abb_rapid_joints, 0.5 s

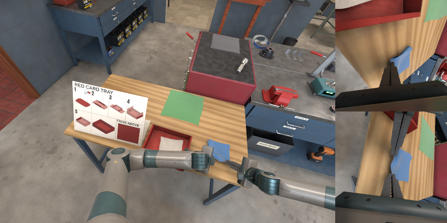R joints 81 42 -117 119 -155 46 11, 606 -116 821, 53 35 -78, 82 2 57, 3. L joints 48 27 -73 113 28 -70 -16, 603 -18 821, 51 -39 -77, 84 1 55, 2. Torso joints 727. Base. Camera 181 186 1650, 62 12 -78, 29 -95 8
T_ROB_R: MoveAbsJ [81.1,41.5,-116.6,118.5,-155.4,46.5,11.1], vmax, fine, tool0;
T_ROB_R: g_MoveTo 3.2;
T_ROB_L: MoveAbsJ [48.1,26.7,-73.2,113.3,27.7,-69.6,-15.7], vmax, fine, tool0;
T_ROB_L: g_MoveTo 1.7;
Set_torso [726.9];
Set_base [0.0,0.0,0.0];

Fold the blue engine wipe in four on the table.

T_ROB_R: MoveAbsJ [82.0,41.4,-116.7,118.0,-154.0,45.9,10.4], vmax, fine, tool0;
T_ROB_R: g_MoveTo 20.3;
T_ROB_L: MoveAbsJ [48.6,26.8,-72.9,113.0,28.3,-69.2,-16.0], vmax, fine, tool0;
T_ROB_L: g_MoveTo 23.7;
Set_base [-0.1,0.0,0.0];
